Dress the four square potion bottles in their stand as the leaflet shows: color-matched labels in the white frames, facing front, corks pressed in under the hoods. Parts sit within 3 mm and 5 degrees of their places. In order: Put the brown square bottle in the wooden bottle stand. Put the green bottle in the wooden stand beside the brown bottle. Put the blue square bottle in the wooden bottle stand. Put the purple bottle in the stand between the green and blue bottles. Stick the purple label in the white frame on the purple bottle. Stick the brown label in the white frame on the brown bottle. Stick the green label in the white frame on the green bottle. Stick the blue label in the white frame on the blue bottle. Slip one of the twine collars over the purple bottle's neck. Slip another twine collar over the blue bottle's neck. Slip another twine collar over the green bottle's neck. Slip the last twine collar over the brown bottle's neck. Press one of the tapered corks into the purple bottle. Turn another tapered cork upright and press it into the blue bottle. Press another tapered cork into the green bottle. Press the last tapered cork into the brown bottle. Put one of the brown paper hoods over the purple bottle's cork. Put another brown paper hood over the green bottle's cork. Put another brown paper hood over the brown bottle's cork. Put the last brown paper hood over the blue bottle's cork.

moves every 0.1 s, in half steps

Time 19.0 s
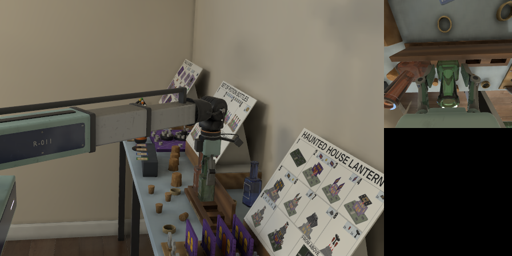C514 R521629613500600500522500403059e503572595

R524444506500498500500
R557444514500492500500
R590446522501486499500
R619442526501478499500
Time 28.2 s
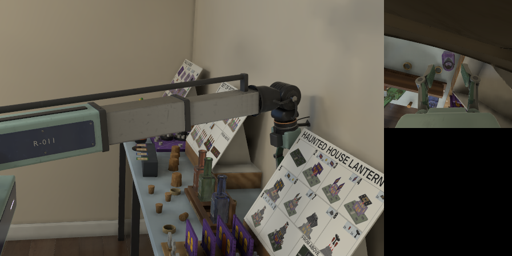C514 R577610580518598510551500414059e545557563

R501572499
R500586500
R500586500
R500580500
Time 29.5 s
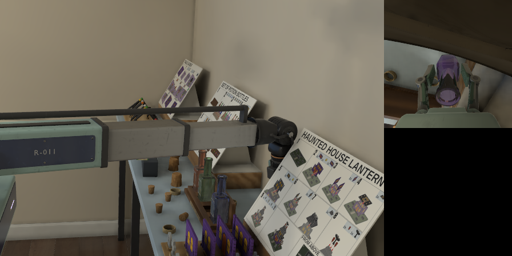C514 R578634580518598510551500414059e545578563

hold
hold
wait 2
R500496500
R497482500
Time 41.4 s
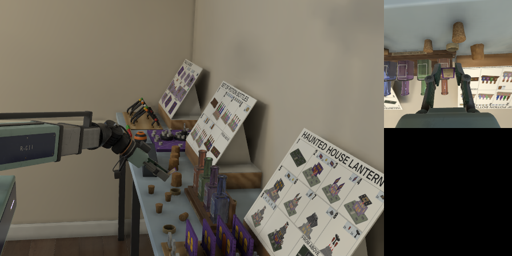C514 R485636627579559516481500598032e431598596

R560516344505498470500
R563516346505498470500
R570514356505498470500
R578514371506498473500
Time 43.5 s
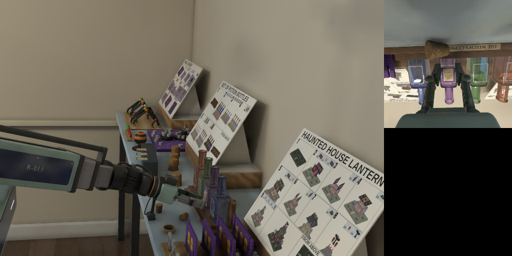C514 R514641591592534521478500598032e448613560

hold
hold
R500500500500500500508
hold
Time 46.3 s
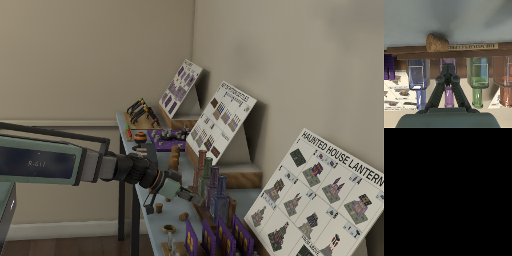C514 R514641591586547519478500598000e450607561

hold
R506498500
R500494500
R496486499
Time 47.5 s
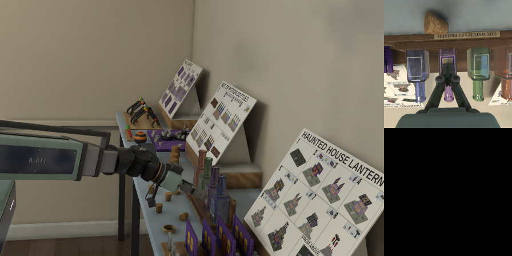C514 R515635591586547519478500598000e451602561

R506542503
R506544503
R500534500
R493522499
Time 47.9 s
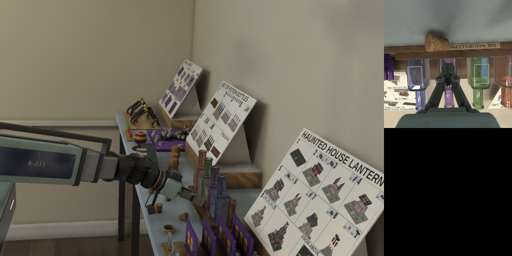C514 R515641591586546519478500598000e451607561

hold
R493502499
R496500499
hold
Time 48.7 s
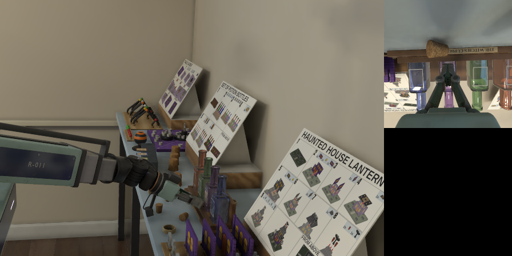C514 R513642591586547519478500598000e450608561

R438490536498502509540
R423484568497502516540
R418478604495502520531
R419476626494502524500
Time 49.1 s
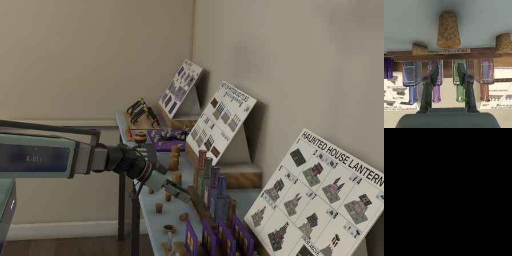C514 R501639602582554518479500598043e442603569

R425474640494502527500
R431474645495504530500
R434472648495504530500
R437470648496502529500
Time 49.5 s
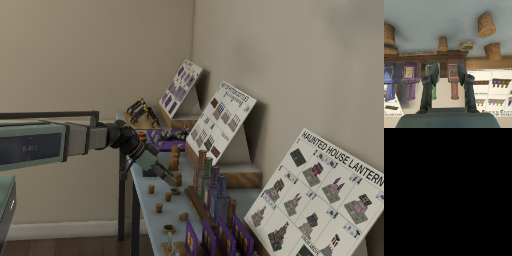C514 R489635625573567514481500598043e438594592

R436470649496502529500
R437470648496502529500
R439472649496502529500
R439472649496502529500
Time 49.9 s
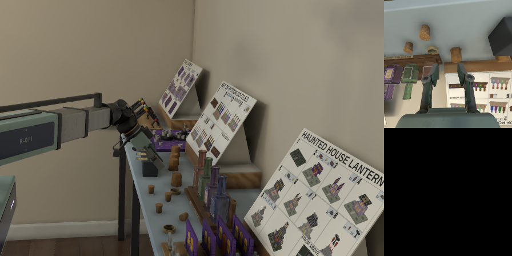C514 R478630650561578511483500598043e435585617

R440470648496502529500
R440472648496504529500
R439472649496504529500
R439474649496502529500
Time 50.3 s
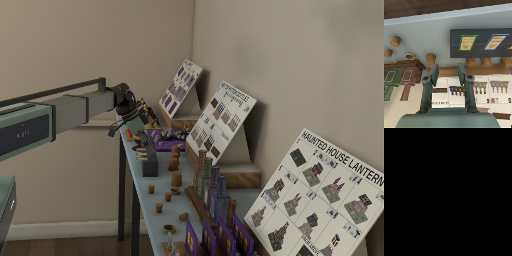C514 R468626674548587507485500599043e434577643

R440476651496502529500
R439480649496502529500
R441492646496504529500
R445502636497502527500
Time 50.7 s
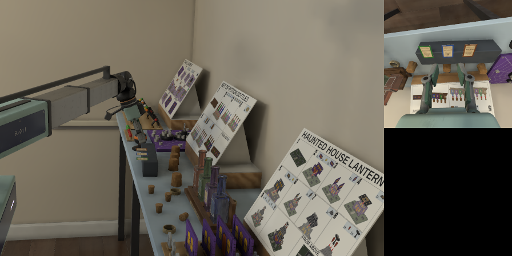C514 R458623699534594504486500599043e433570669

R457516604497502521500
R471524568
R486522533499500507500
hold
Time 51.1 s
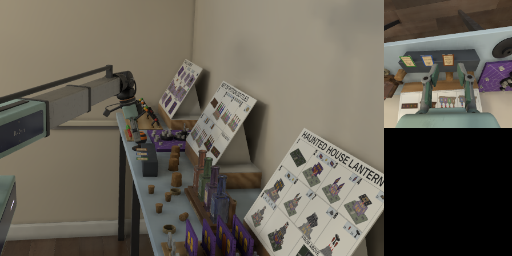C514 R453626710526596503487501599043e432571684

R499504504501500501500
hold
hold
hold
R499512499
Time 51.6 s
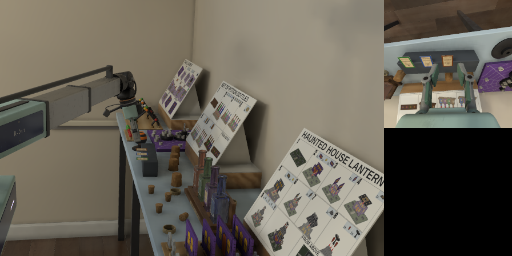C514 R453626710526597503487500599043e433572684

R497524497
R497542497
R497552497
R499550499
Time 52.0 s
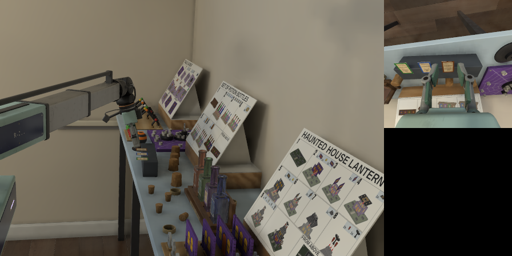C514 R453633710526597503487500599043e432576684

R499538499
R500520500
hold
hold
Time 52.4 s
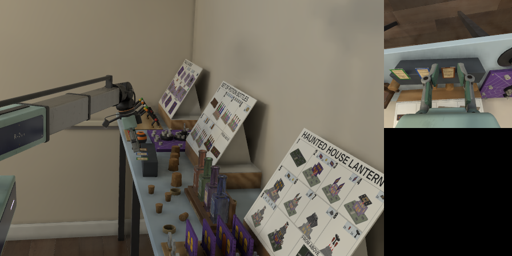C514 R453637710526596503487500599043e432581684

hold
hold
R500500500500500500488
hold
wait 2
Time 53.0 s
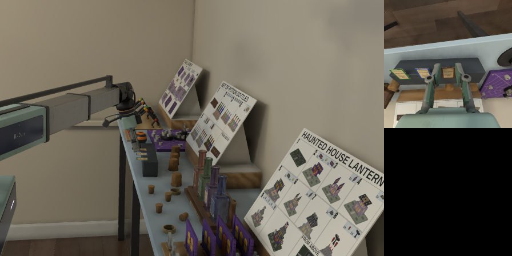C514 R453637710526596503487500599032e432581684

R500492497
R503478494
R511464472501498493500
R527458440503498481500
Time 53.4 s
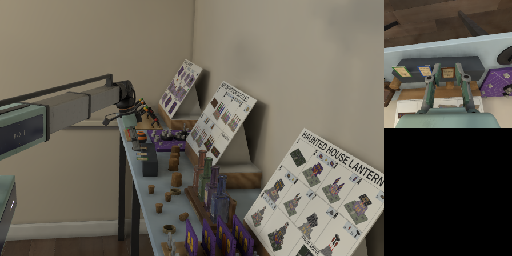C514 R453634709527596504487500599032e432578683

R544464403505498467500
R558478372506496457500
R566494355506496452500
R568506346507496450500
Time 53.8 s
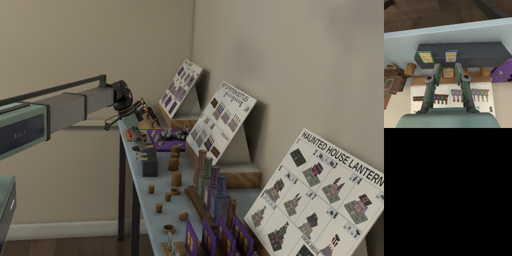C514 R461630691546589507485500599032e430579662

R569512345509496449500
R569518345509496449500
R570520348509496449500
R570526348507496450500
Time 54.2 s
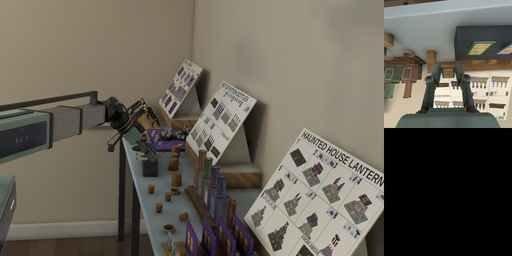C514 R473632665569571513482499598032e428589634

R574526349507496450500
R575528350507496450500
R582528361507496453500
R591526375509496457500
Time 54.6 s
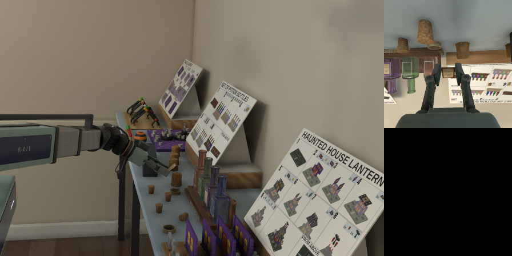C514 R486637641585549517480500598032e429604608

R590522406507496466500
R579514445
R555508477502498489500
R532502494501500496500
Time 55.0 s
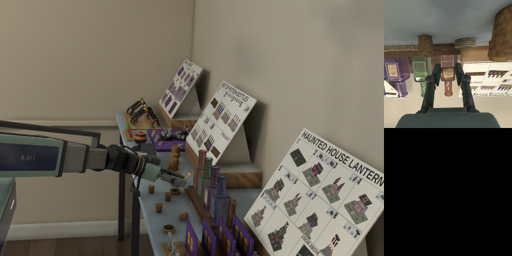C514 R500639629591535521478500598032e438612595

hold
hold
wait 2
R501502501
R506502503
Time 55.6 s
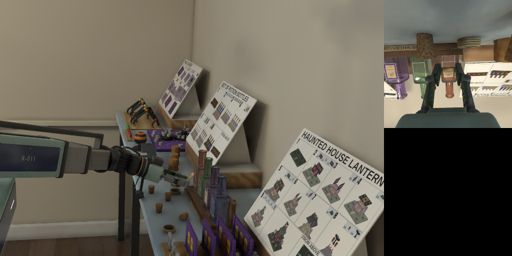C514 R501640629592534521478500598032e439613595

R512504505
R517506505
R519506506
R517506505
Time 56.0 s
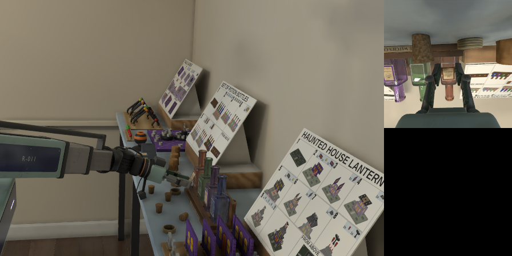C514 R504640629592534520478500598032e441614596

R514504505
R511502502
hold
hold
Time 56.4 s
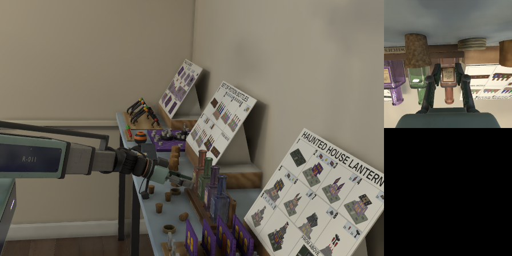C514 R506641630592534521478500598032e443614597

R500500500
hold
hold
R500500500500500500508
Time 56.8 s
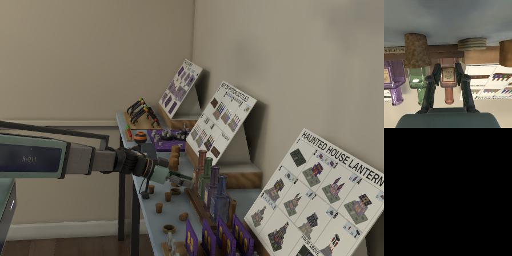C514 R506641630592534521478500598032e443614597

hold
hold
hold
R499500499499500504500
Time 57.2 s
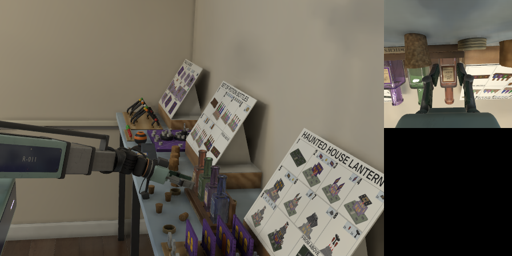C514 R506641630592534521478500598040e443614597

R496498499498500511500
R491496498497500519500
R491496498496500523500
R491498498495500520500
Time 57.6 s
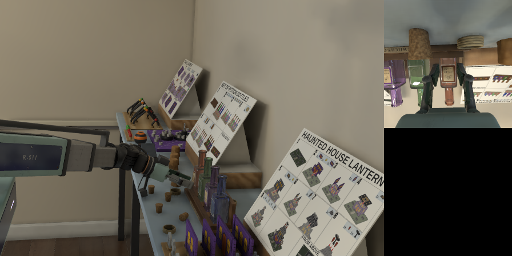C514 R505640630589542520478500598040e444610597

hold
hold
hold
hold
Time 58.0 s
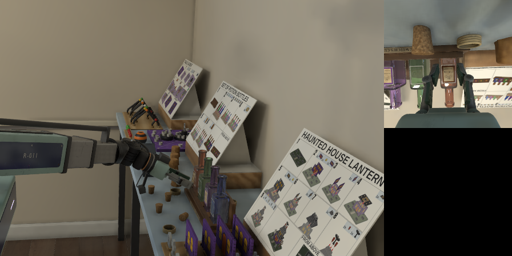C514 R504640629586547519478500598040e444608597

R500500500500500500460
hold
hold
hold
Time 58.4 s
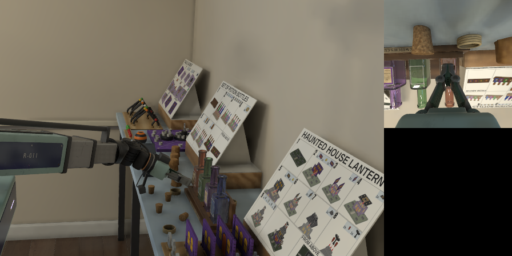C514 R504640629586547519478500598000e444608597

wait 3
R506500503
R513502504
R517502505
R517502505
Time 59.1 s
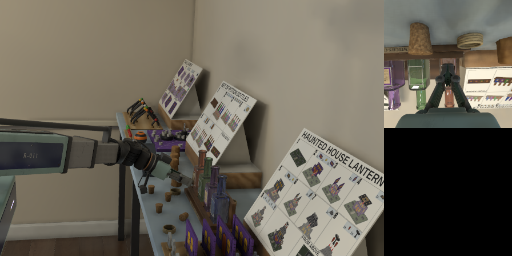C514 R506641630586547519478500598000e446608597

R511500502
R507498501
R501494501
R497486500
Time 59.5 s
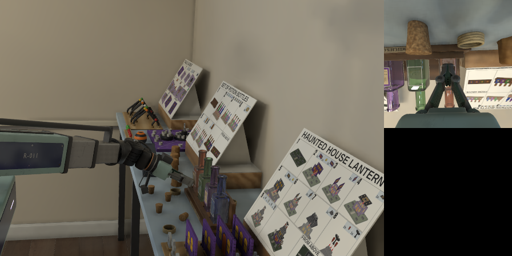C514 R506641630586547519478500598000e446608597

R496472499
R499464499
R503468500
R509478502
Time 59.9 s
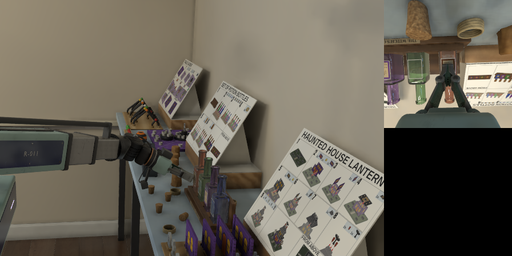C514 R506636630586547519478500598000e446604597

R509494502
R506506503
R506520503
R506530503
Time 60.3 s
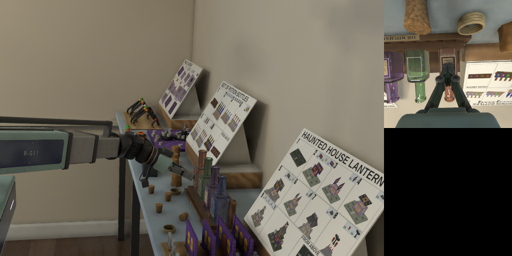C514 R506635630586547519478500598000e446603597

R506542503
R504544501
R499534501
R493520499
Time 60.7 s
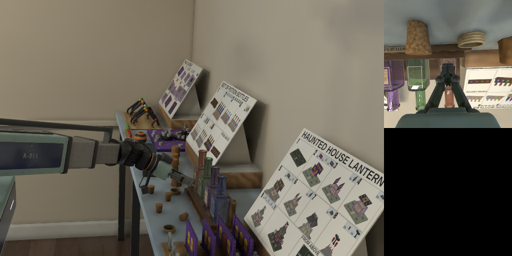C514 R506641630587546519478500598000e446609598

R491510498
hold
R496500499
hold
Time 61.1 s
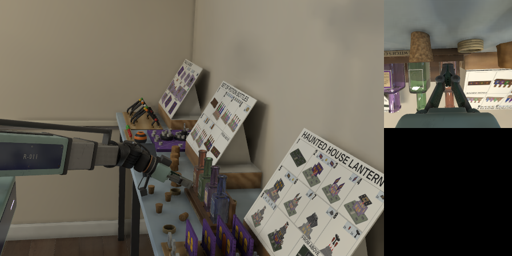C514 R505642630586547519478500598000e445609597

hold
R483498501499500501540
R462494506497500506540
R429484528497502516540
R407470556495504530528
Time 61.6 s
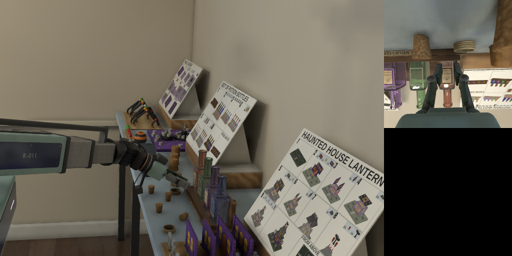C514 R500641631585549519478500598038e441607598

R394458588492506541500
R393452608490506550500
R397448620490506553500
R401448626490506556500
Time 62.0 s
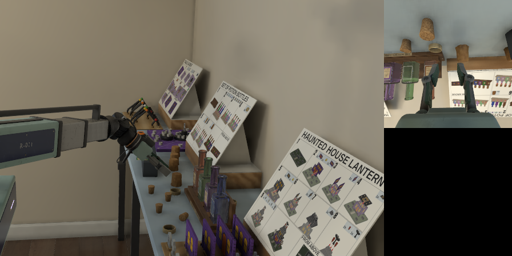C514 R483634646571570513482500598042e434592615

R404448628492506557500
R405450630490506559500
R406458628492506557500
R412470622492506554500
